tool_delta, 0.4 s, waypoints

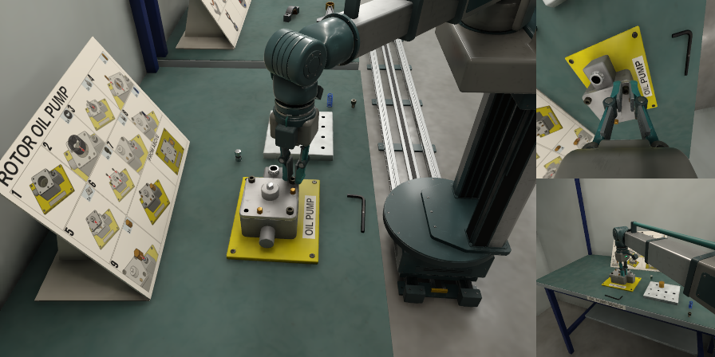R 29 530 602, 0 100 0, 92 0 -40, 11. Base. Camera 1477, -2 67 74, 100 3 0

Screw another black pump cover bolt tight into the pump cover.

R499503500500499576510 B500500500
